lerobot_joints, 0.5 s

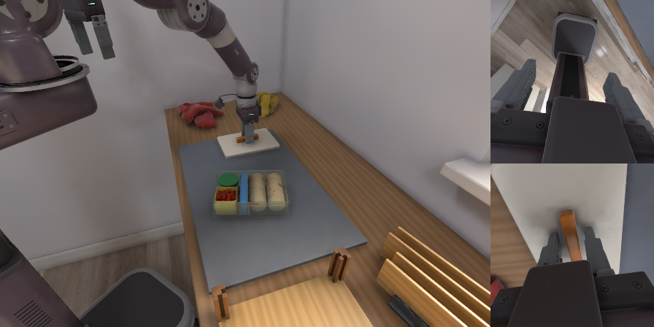R joints 5 74 33 32 0 40 33, 556 -229 39, 0 0 -100, -61 -79 0, 34. L joints -31 9 3 138 0 29 31, 281 55 347, 0 0 -100, 0 -100 0, 94. Torso joints 923. Base. Camera -95 -681 494, 66 47 -58, 56 -82 -3
{"right_j1.pos": 4.6, "right_j2.pos": 74.4, "right_j3.pos": 33.3, "right_j4.pos": 32.1, "right_j5.pos": -0.1, "right_j6.pos": 39.9, "right_j7.pos": 33.4, "right_grip.pos": 36, "left_j1.pos": -31.3, "left_j2.pos": 9.4, "left_j3.pos": 3.3, "left_j4.pos": 138.1, "left_j5.pos": 0.0, "left_j6.pos": 29.2, "left_j7.pos": 31.4, "left_grip.pos": 100, "t1.pos": 923.2, "forward.pos": 0.0, "left.pos": 0.0, "turn_left.pos": 0.0}

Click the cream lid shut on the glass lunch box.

{"right_j1.pos": 4.7, "right_j2.pos": 74.7, "right_j3.pos": 33.1, "right_j4.pos": 31.9, "right_j5.pos": 0.0, "right_j6.pos": 40.0, "right_j7.pos": 33.3, "right_grip.pos": 0, "left_j1.pos": -31.3, "left_j2.pos": 9.4, "left_j3.pos": 3.3, "left_j4.pos": 138.1, "left_j5.pos": 0.0, "left_j6.pos": 29.2, "left_j7.pos": 31.3, "left_grip.pos": 100, "t1.pos": 923.2, "forward.pos": 0.1, "left.pos": 0.0, "turn_left.pos": 0.0}
